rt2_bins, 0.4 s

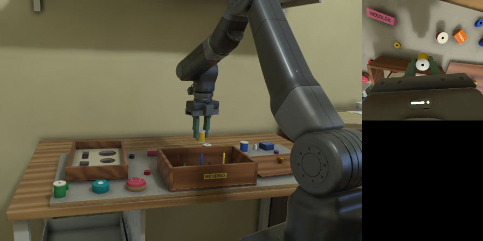R 637 -101 110, 1 0 -100, 0 -100 0, 31. Base. Camera -307 580 421, 82 -52 -22, -53 -85 4

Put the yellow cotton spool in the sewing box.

0 61 122 133 128 128 128 207 128 128 128
